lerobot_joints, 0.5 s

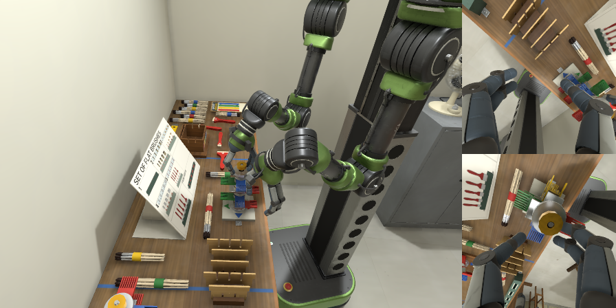R joints -41 8 116 -15 -87 -160, 440 63 233, -1 0 -100, -95 -30 1, 48, tips 0 -30 145, 12 40 147, -12 30 146. L joints 16 -3 133 43 -108 122, 427 244 259, 10 0 -99, 46 -89 4, 69, tips 0 44 145, 12 -43 146, -12 -43 146. Torso joints 723. Base. Camera 642 748 808, -19 -79 -59, -98 21 4
{"right_j1.pos": -41.5, "right_j2.pos": 7.5, "right_j3.pos": 116.3, "right_j4.pos": -14.8, "right_j5.pos": -86.9, "right_j6.pos": -160.2, "right_grip.pos": 38, "right_thumb_x.pos": 0.0, "right_thumb_y.pos": -29.6, "right_thumb_z.pos": 145.1, "right_index_x.pos": 11.5, "right_index_y.pos": 40.4, "right_index_z.pos": 147.4, "right_middle_x.pos": -11.5, "right_middle_y.pos": 30.1, "right_middle_z.pos": 146.4, "left_j1.pos": 15.9, "left_j2.pos": -3.4, "left_j3.pos": 133.2, "left_j4.pos": 43.0, "left_j5.pos": -108.4, "left_j6.pos": 121.5, "left_grip.pos": 55, "left_thumb_x.pos": 0.0, "left_thumb_y.pos": 43.7, "left_thumb_z.pos": 145.4, "left_index_x.pos": 11.5, "left_index_y.pos": -42.5, "left_index_z.pos": 146.2, "left_middle_x.pos": -11.5, "left_middle_y.pos": -42.5, "left_middle_z.pos": 146.2, "t1.pos": 723.1, "forward.pos": 0.0, "left.pos": 0.0, "turn_left.pos": 0.0}

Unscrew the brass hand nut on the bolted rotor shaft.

{"right_j1.pos": -38.6, "right_j2.pos": 3.1, "right_j3.pos": 121.8, "right_j4.pos": -13.2, "right_j5.pos": -86.9, "right_j6.pos": -162.9, "right_grip.pos": 34, "right_thumb_x.pos": 0.0, "right_thumb_y.pos": -27.6, "right_thumb_z.pos": 145.4, "right_index_x.pos": 11.5, "right_index_y.pos": 27.2, "right_index_z.pos": 146.4, "right_middle_x.pos": -11.5, "right_middle_y.pos": 36.3, "right_middle_z.pos": 146.8, "left_j1.pos": 16.0, "left_j2.pos": -3.4, "left_j3.pos": 133.2, "left_j4.pos": 43.2, "left_j5.pos": -108.4, "left_j6.pos": 121.5, "left_grip.pos": 55, "left_thumb_x.pos": 0.0, "left_thumb_y.pos": 44.1, "left_thumb_z.pos": 145.2, "left_index_x.pos": 11.5, "left_index_y.pos": -42.9, "left_index_z.pos": 146.2, "left_middle_x.pos": -11.5, "left_middle_y.pos": -42.9, "left_middle_z.pos": 146.2, "t1.pos": 723.1, "forward.pos": 0.5, "left.pos": -0.3, "turn_left.pos": 0.0}
